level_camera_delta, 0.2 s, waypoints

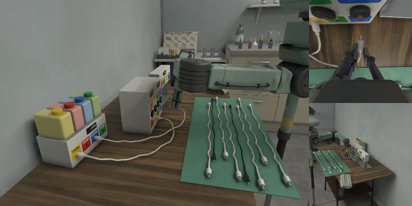R 94 416 993, -19 98 6, 27 0 96, 14. Base. Camera 1229, -1 37 93, 100 4 0

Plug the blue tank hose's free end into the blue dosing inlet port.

R481508504500497500486 B500500500
